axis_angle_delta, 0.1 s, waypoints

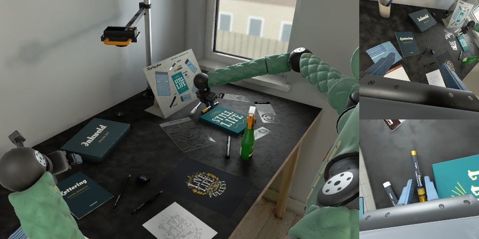R 813 -646 17, -10 -45 -89, -98 20 0, 26. L 773 466 345, 41 -67 -62, -68 -68 28, 110. Base. Camera 174 901 882, 41 -76 -50, -88 -48 1

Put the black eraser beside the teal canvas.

right position: -0.1 0.9 1.6; rotation: 0.16 0.05 0.98 0.6
left position: 0.0 -0.1 0.0; rotation: -0.15 -0.98 0.16 0.1
base: 0.0 0.0 0.0
